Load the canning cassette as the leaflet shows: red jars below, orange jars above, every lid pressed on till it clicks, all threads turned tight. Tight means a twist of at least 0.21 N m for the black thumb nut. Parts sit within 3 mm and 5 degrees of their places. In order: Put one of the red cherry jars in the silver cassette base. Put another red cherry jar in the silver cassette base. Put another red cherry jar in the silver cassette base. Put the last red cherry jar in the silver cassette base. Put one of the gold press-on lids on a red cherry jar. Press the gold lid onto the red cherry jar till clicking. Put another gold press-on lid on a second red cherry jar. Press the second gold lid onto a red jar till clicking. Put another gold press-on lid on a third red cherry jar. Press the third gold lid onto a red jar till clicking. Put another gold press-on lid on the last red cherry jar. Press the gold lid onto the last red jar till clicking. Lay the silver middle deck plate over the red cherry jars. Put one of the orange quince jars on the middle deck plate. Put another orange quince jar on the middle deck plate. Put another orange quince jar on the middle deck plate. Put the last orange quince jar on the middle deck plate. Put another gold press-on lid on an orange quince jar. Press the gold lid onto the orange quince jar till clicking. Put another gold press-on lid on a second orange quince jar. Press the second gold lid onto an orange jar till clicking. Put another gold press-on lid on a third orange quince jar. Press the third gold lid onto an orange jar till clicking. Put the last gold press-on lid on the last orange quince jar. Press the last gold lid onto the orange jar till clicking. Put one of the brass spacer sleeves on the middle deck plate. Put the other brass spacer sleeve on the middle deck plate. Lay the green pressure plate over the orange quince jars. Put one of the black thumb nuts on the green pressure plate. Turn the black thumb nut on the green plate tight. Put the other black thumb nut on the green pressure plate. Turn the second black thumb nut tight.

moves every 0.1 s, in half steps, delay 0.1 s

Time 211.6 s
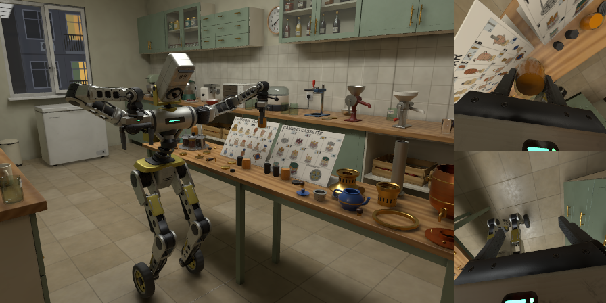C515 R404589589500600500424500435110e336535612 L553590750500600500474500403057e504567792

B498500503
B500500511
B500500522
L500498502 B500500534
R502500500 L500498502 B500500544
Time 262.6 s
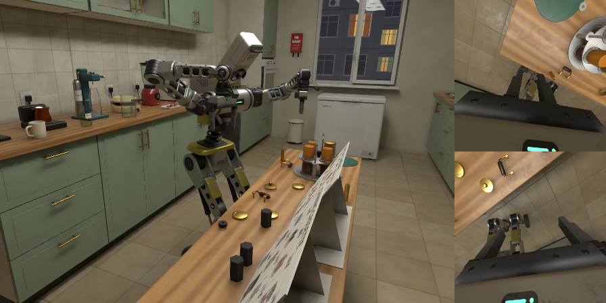C517 R497568561500600500431500428110e427514577 L608575701500600500484500401030e590552763

R494500494
R488500492501504498500
R485498489499506496500e483506507
R481498487499508496500e480506510
R478500484499510496500e478510510
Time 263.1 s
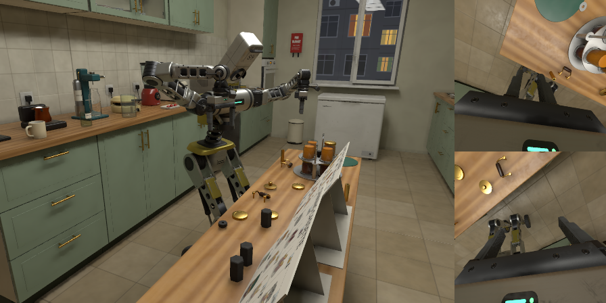C517 R494568558502600500428501430110e423516578 L608575701500600500484500401030e590552763

R475502481501512496500e476516509
R473502481502512494500e473518510
R470504482502512494500e472522510
R470508482502512494500e470526509
R470512482504512493500e470530509
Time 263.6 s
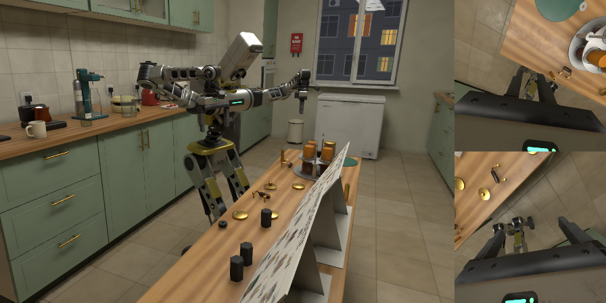C517 R487569554507600501421506438110e416522580 L608575701500600500484500401030e590552763

R470514482504512493500e472532508
R471516484505512491500
R477520488505510491500
R480524489507508492500e481542500
R487526489507506492500e485548495
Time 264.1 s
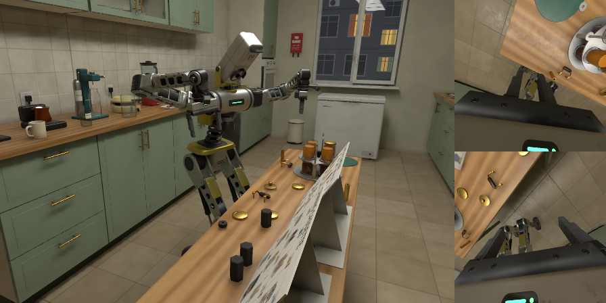C517 R480573550516599504416515447110e409532582 L608575701500600500484500401030e590552763

R492530491509504492500e488550492
R498530493509502492500e492546491
R504530495508500494500e497544489
R511530497508498494500e503546484
R517530499506496496500e508542482
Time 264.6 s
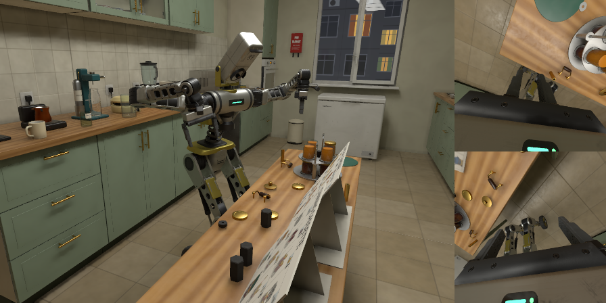C517 R479581548523597512417525451110e408544579 L608576701500600500484500401030e590552763

R521528501505494497500e511540478
R525524500505492497500e516534476
R530520499503490499500e521526475
R530520499502490501500e525520475 L500500500
R531516502499490502500e527516475
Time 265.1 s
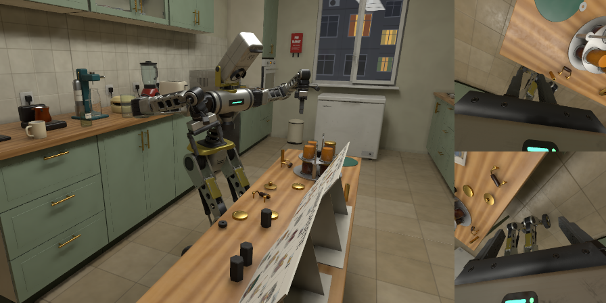C517 R486588548524596517421530446110e413553573 L608576701500600500484500401030e590552763

R530510499499488504500e529512476
R528506499496488505500e532508475
R527504496494488506500
R524502497493490508500
R521498494493490508500
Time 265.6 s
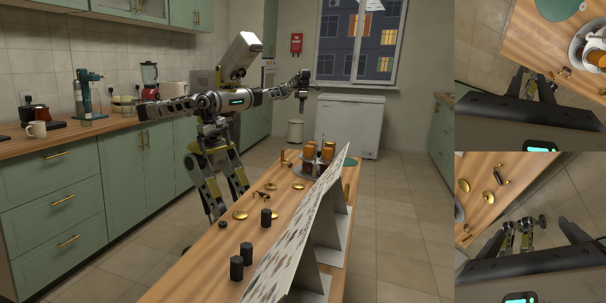C517 R493590547518597517426524437110e421556566 L608575701500600500484500401030e590551763

R517496493491492508500
R515494492491492510500
R511492491491492510500
R508492490491494510500
R506492489491496508500
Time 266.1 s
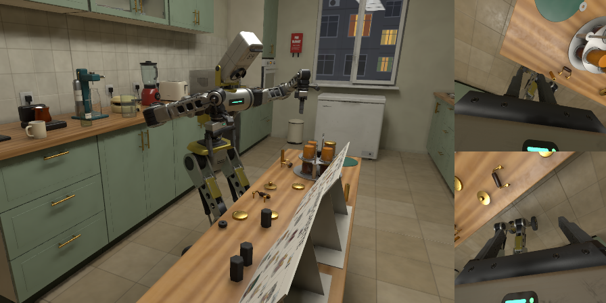C517 R497589545509599510429513430110e429558562 L608575701500600500484500401030e590551763

R503492491491496508500
R501492490491498508500
R501492492492498506500
R501492492494498504500
R500492494494498504500
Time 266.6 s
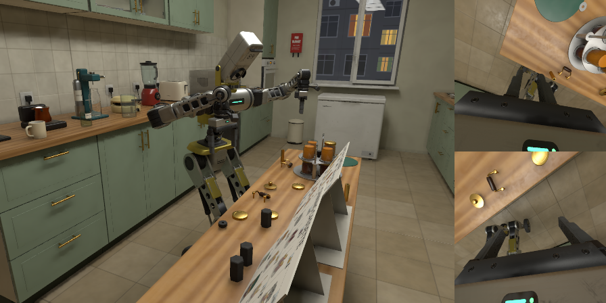C517 R498586543502600502431503428110e433558560 L608575701500600500484500401030e590551763

hold
R499498497497500501500
Re492468504
hold
Re490462505
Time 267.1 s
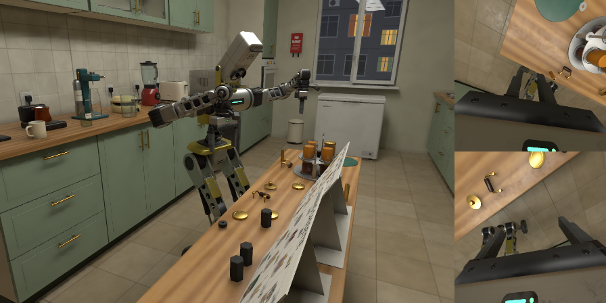C517 R498586542500600500431500428110e432554560 L608575701500600500484500401030e590551763

hold
Re495474503
Re495474503
Re495474503
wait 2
R500520500500500500461
R500542500
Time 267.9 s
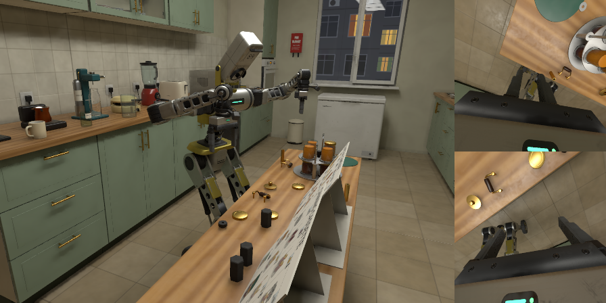C517 R498587542500600500431500428110e432555560 L608575701500600500484500401030e590551763

R500566500
R500582500
R500590500
R500586500
R500568500
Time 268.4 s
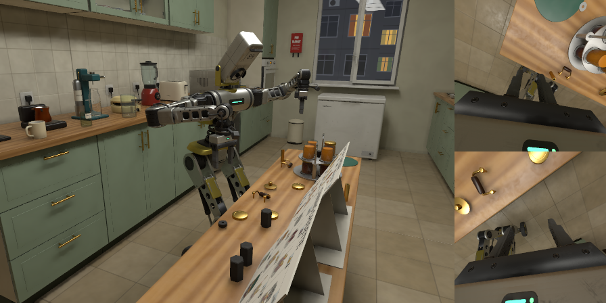C517 R498608542500600500431500428071e429559562 L608575701500600500484500401030e590551763

R500546500
R500524500
hold
hold
hold
B500500503
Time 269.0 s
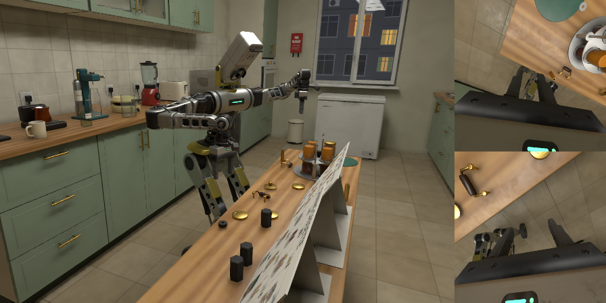C517 R498614542500600500431500428071e429560562 L608575701500600500484500401030e590551763

B500500511
B500500523
B500500536
R502500501 L499500502 B500500548
B500500558
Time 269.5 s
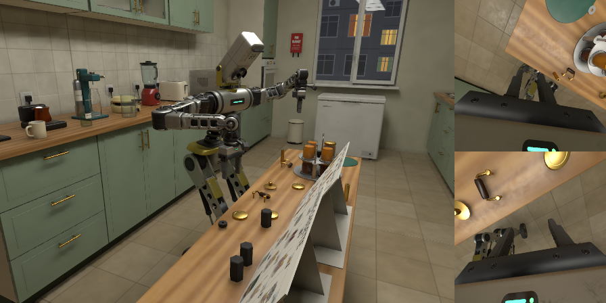C517 R511614543500600500439500421071e440560556 L605575712500600500494500400030e581551773

R502500501 L499500502 B500500566
B500500572
B500500576
B500500577
B500500577
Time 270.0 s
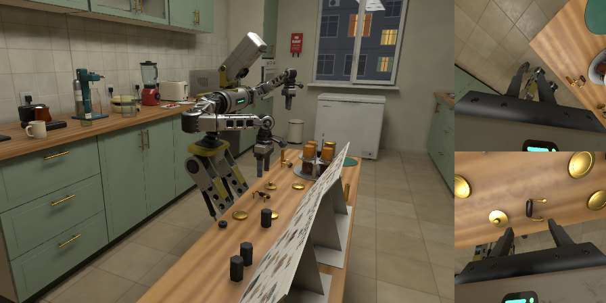C517 R546614553500600500462500408071e475560547 L591575741500600500521500402030e552551793

B500500575
B500500571
B500500564
B500500556
B500500546
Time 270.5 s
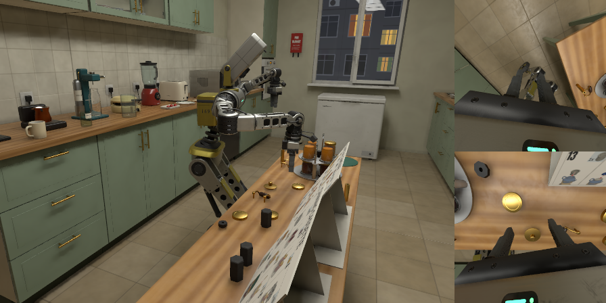C517 R576614570500600500486500401071e508560546 L572575764500600500545500411030e521551804

B500500535
B500500522
R499500497 L503500499 B500500510
hold
hold
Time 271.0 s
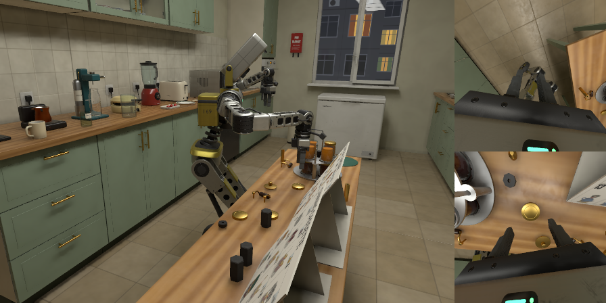C517 R583614576500600500493500400071e517560548 L566575769500600500551500414030e512551806

hold
hold
R500520500
R501544498
R499568497
R498580499
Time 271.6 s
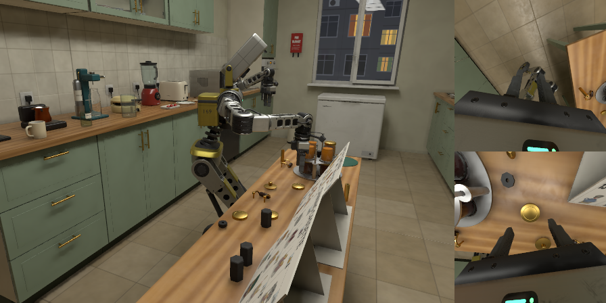C517 R583620576500600500493500400071e517562548 L566575769500600500551500414030e512551806

R498580499
R501572498
R501556498
R500538500
R500518500
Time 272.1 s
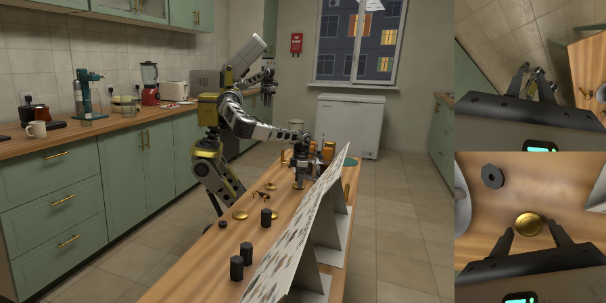C517 R583639576500600500493500400071e519566549 L566575769500600500551500414030e512551806

R500506500
hold
R500500500500500500460
R500500500500500500460
R500500500500500500460
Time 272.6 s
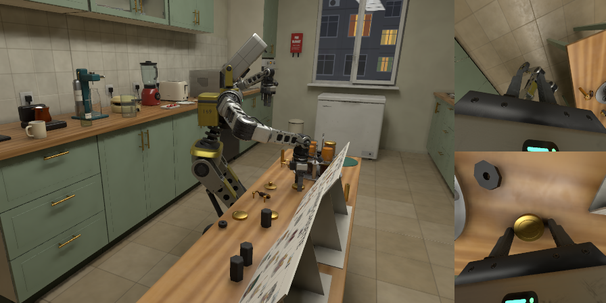C517 R583640576500600500493500400057e519566549 L566575769500600500551500414030e512551806

R500500500500500500490
R500500500500500500490
R500500500500500500490
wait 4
R500472500
R502444501
R506416502
R514400502
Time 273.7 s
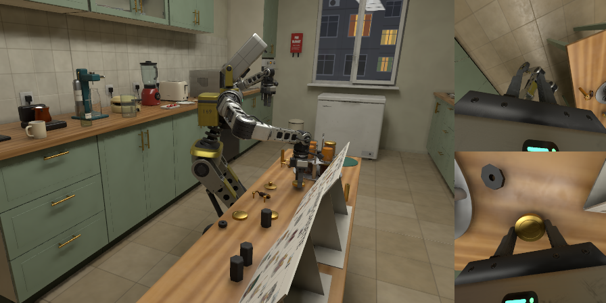C517 R583633576500600500493500400057e518564548 L566575769500600500551500414030e512551806

R530394506
R546400509e543484510
R561410512
R573418516
R582428521
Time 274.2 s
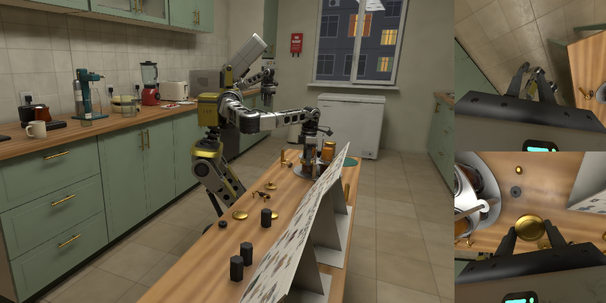C517 R594606578500600500493500400057e530560552 L566575769500600500551500414030e512551806

R586434526
R586440539
R584450553
R576464569
R571476580
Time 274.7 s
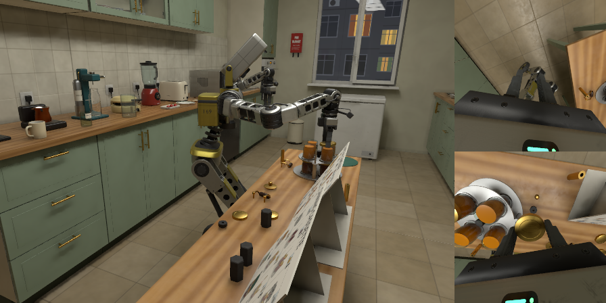C517 R617590588499600500493500400057e554556568 L566575769500600500551500414030e512551806

R564494586
R557512584e553492570
R539530561501502498500e531502546
R521538532
R507530511
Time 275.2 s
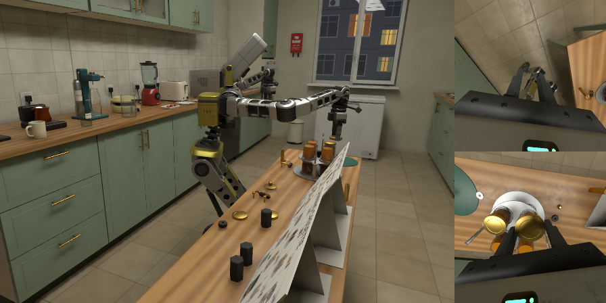C517 R631592608500600500493500400057e565555583 L566576769500600500551500414030e512551806

hold
hold
hold
hold
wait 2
R483506501
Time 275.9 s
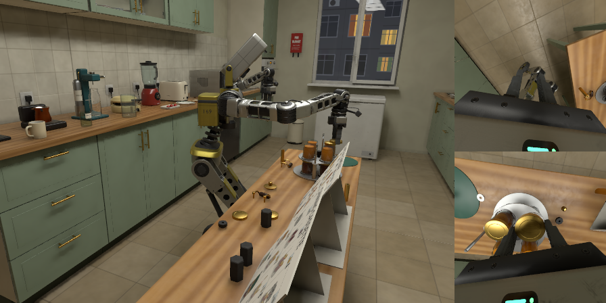C517 R631595608500600500493500400057e565556583 L566575769500600500551500414030e512551806

R467512504
R458514505
R463516505499500502500
R478518503
R491520501
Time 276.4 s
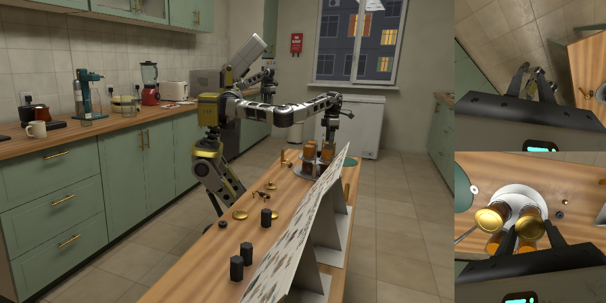C517 R623599609500600500492500400057e561559576 L566575769500600500551500414030e512551806

R497520501
R500520500500500500510
R500514500500500500509
hold
hold
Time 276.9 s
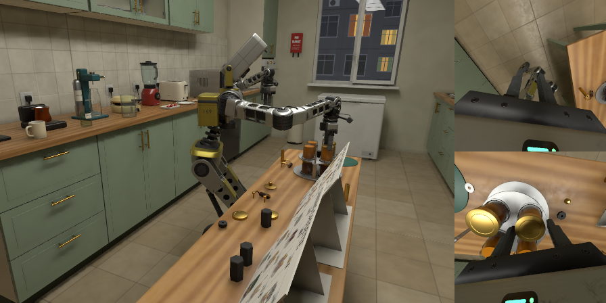C517 R622603610500600500493500400066e560561576 L566575769500600500551500414030e512551806

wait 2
R501482498
R501468498
R502476501
R499494502
hold
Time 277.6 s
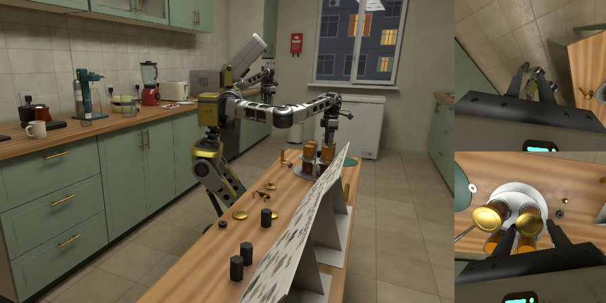C517 R623598609500600500492500400066e561559576 L566575769500600500551500414030e512551806

hold
R500500500
R500500500500500500464
hold
hold
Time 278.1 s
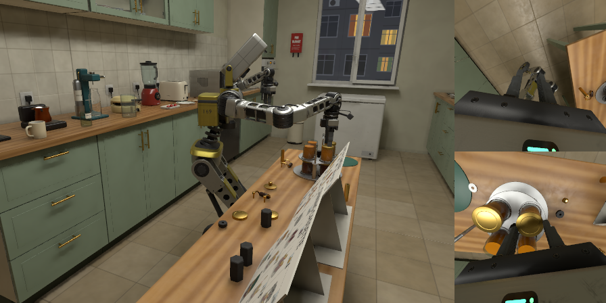C517 R622598609500600500493500400030e561559576 L566575769500600500551500414030e512551806

hold
R500504500
R500514500
R500516500
hold
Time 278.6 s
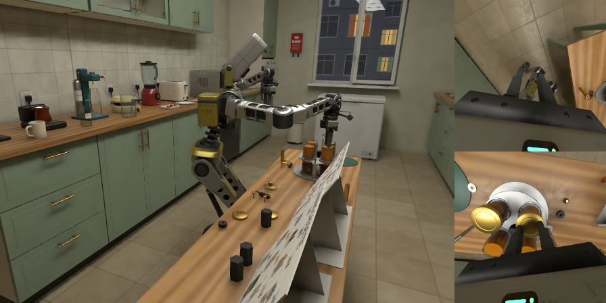C517 R622600609500600500493500400030e561560576 L566575769500600500551500414030e512551806

hold
hold
R500518500
R500528500
R500528500
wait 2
R500516500
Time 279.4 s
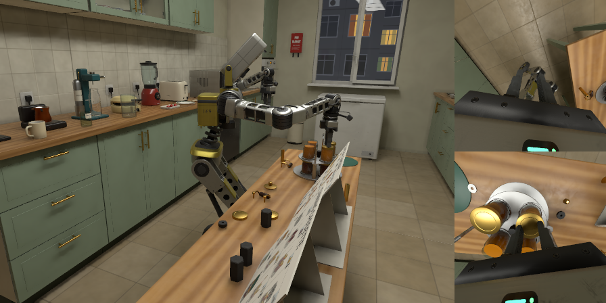C517 R623600610501600500492500400030e560561576 L565575769500600500551500414030e512551806

R500504500
R500494500
R501482498
R496462494e499474496
R489448484500498500540e492468487
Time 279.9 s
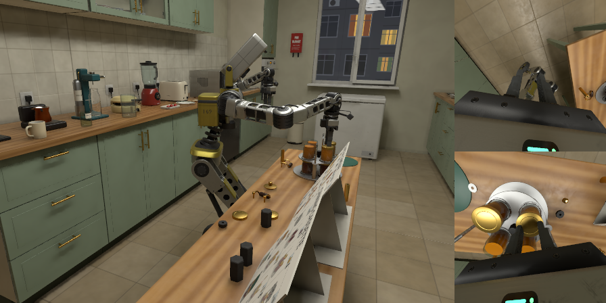C517 R622596609500600500493500400030e561558576 L566575769500600500551500414030e512551806

R468448458500496500540e471466461
R448460433500494500539e446474440
R436480418500494500500e432488431
R433496415500494500500
R432504412500494500500
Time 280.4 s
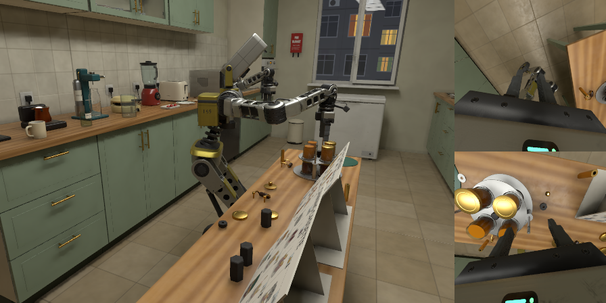C517 R609588592501600499497499400071e547553561 L566575769500600500551500414030e512552806

R432506412501494503500
R432508412501494503500
R432510412500494500500
R432514412500494500500
R434518413499494502500
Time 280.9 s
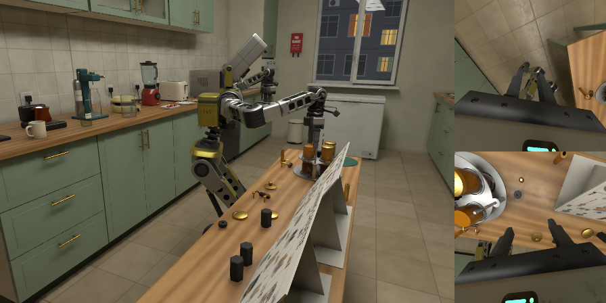C517 R590590569500600500503500400071e523555549 L566575769500600500551500414030e512552806

R433522415499494502500
R433524415500494500500
R433526415500494500500
R435530416500494500500
R435534416500494500500
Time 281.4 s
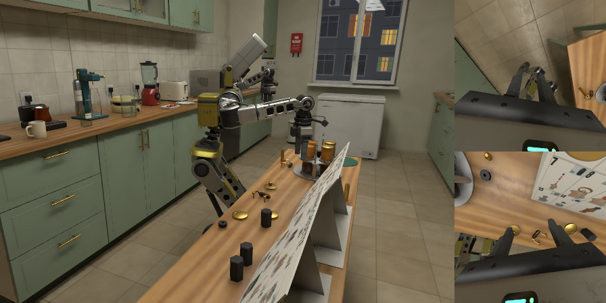C517 R573597546500600500509500400071e501554546 L566575769500600500551500414030e512552806

R435536416498494499500
R436538418498494499500
R436540418499494502500
R436542418499494502500
R438542419500494500500
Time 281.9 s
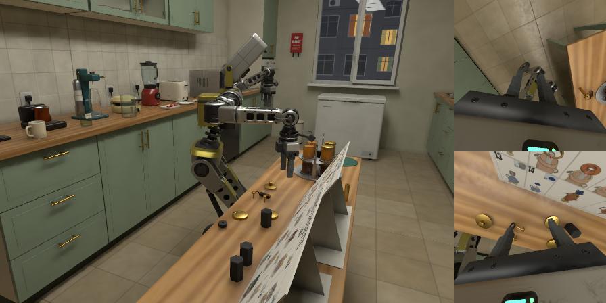C517 R555608524500600500515500401071e487550547 L566575769500600500551500414030e512552806

R439546423500494500500
R443550429498494499500
R460548449
R476542469
R492526487
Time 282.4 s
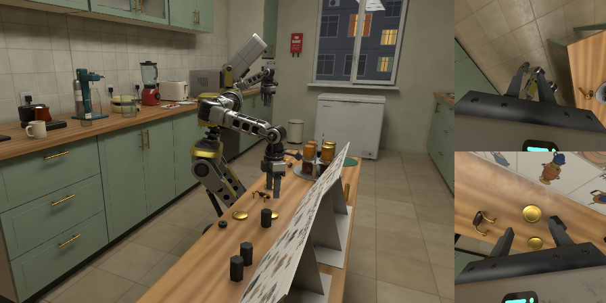C517 R543620508500600500519500402071e485550548 L566575769500600500551500414030e512552806

hold
R500500500
hold
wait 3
R500524500
R502550501
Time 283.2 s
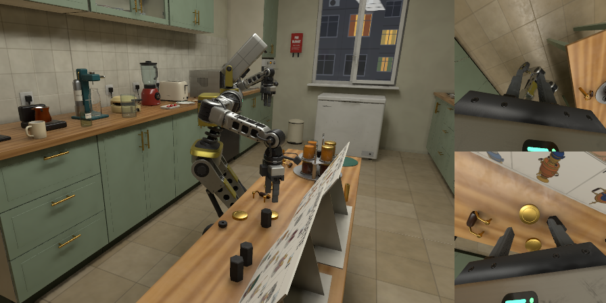C517 R543621508500600500519499402071e485550548 L566575769500600500551500414030e512552806

R502570501
R502576501
R500564500500498500500
R500544500
R499522502500500500500
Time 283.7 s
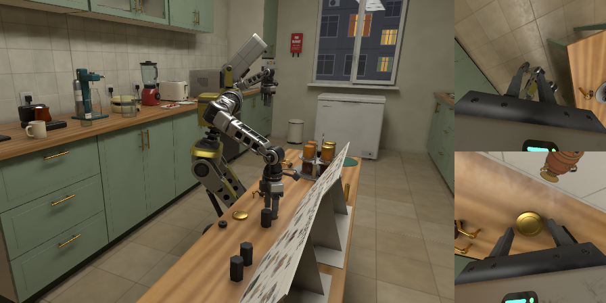C517 R543639508500600500519500402071e491553546 L566575769500600500551500414030e512552806

hold
R502500501
R502500501500500500460
R500500500500500500460
R500500500500500500460
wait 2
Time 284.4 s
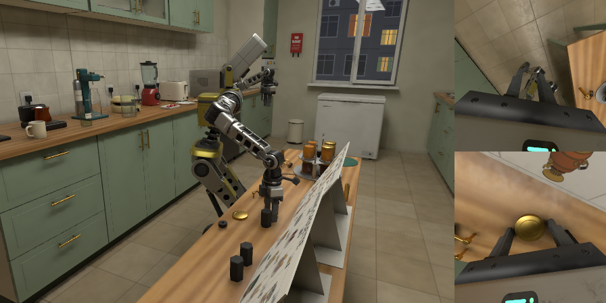C517 R543640508500600500519500402071e492553546 L566575769500600500551500414030e512552806

hold
R500500500500500500490
R500500500500500500490
R500500500500500500490
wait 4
R500474500
R502444501
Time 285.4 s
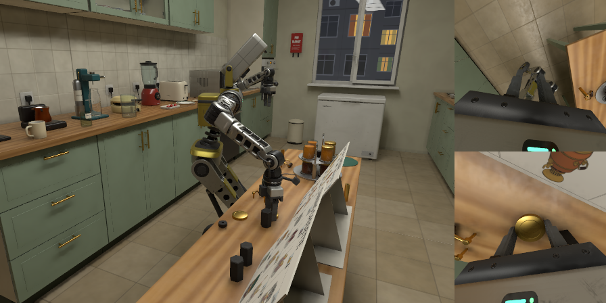C517 R543639508500600500519500402057e491552547 L566575769500600500551500414030e512552806

R502418507e467492504
R506406519
R513406538
R521416557
R529436577
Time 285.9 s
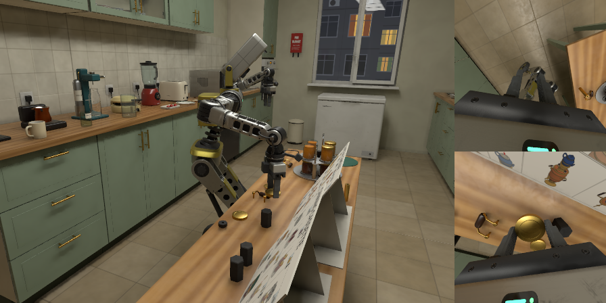C517 R546615515500600499519499402057e483549548 L566575769500600500551500414030e512551806

R535454592
R537466599
R538470601
R538472601
R538472601
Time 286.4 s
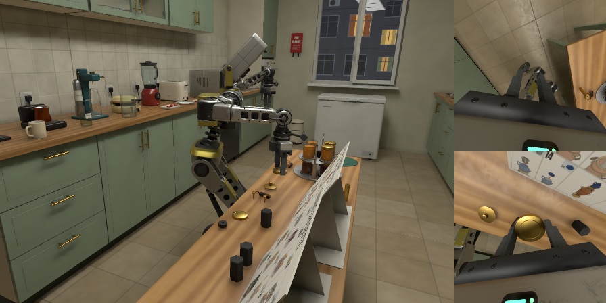C517 R556605541500600499519499402057e484549548 L566575769500600500551500414030e512551806

R541474600
R543476598
R547478600
R550480598
R550484597
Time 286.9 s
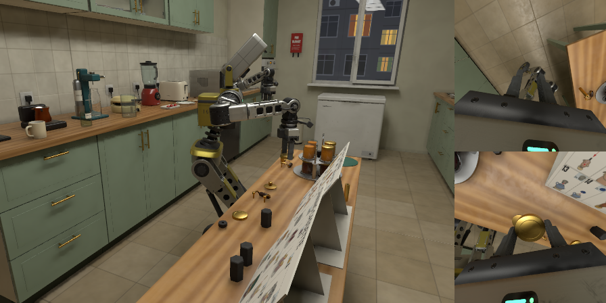C517 R568599567500600499519499402057e500553546 L566575769500600500551500414030e512551806

R553486595e595516506
R555486594e601510512
R558488593e601508520
R560490591
R560492591
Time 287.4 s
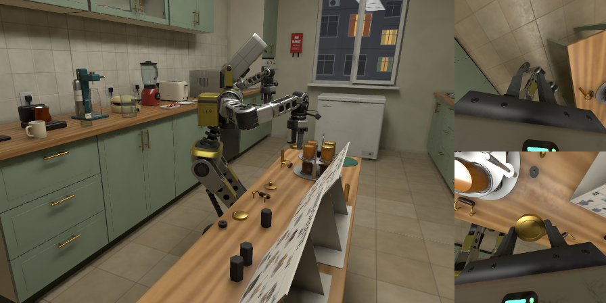C517 R583595592500600500519500402057e527557550 L566575769500600500551500414030e512551806

R563494590
R566496589
R568498588
R568500588
R569502586e574492571
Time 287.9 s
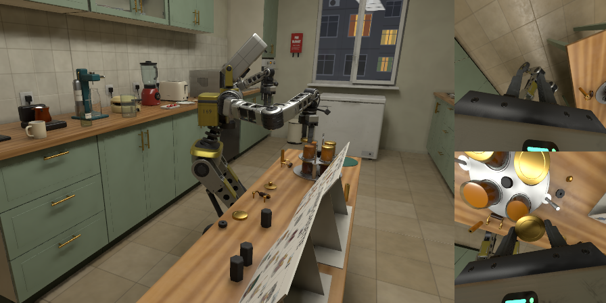C517 R600594616499600500519500402057e552558566 L566575769500600500551500414030e512551806

R569502584
R569502584
R566502581
R555502564
R538500544
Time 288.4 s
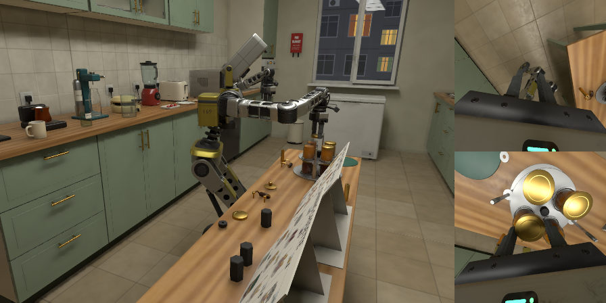C517 R618595637499600500519500402057e568556588 L566575769500600500551500414030e512552806

R520500521
R508500507
hold
hold
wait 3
R482506496
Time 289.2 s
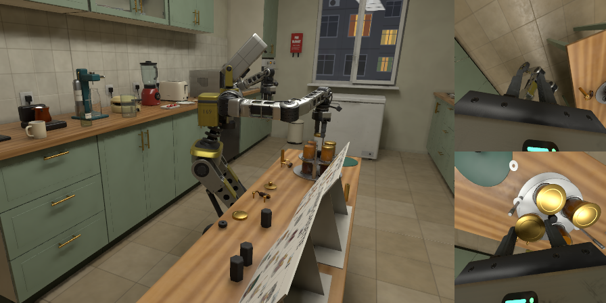C517 R620595640500600500519500402057e570556591 L566575769500600500551500414030e512552806

R465512493
R459514491
R463514492
R477518494
R491520497
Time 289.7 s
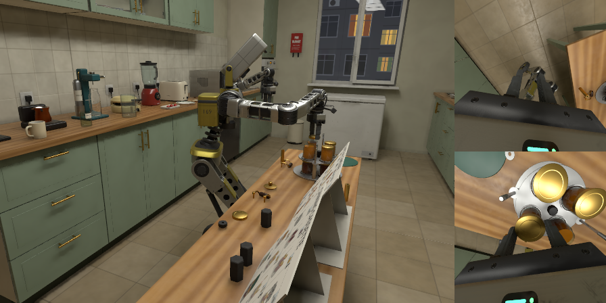C517 R612598638500600500519500402057e566559584 L566575769500600500551500414030e512552806

R498522499
R500520500500500500510
R500512500
hold
hold
